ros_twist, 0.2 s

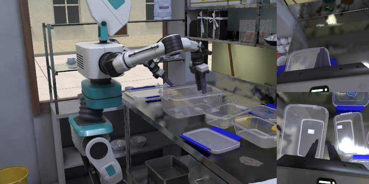R 561 -232 159, 26 13 -96, 0 -99 -14, 40. L 637 276 78, 71 0 -71, 0 -100 0, 0. Camera -395 -1659 592, 36 90 -25, 93 -38 -3

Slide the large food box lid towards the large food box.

right_twist: {linear: {x: 0.000, y: 0.000, z: 0.000}, angular: {x: 0.00, y: 0.00, z: 0.00}}
right_gripper: {position: 0.040}
left_twist: {linear: {x: 0.004, y: 0.004, z: -0.049}, angular: {x: 0.00, y: 0.00, z: 0.00}}
left_gripper: {position: 0.000}
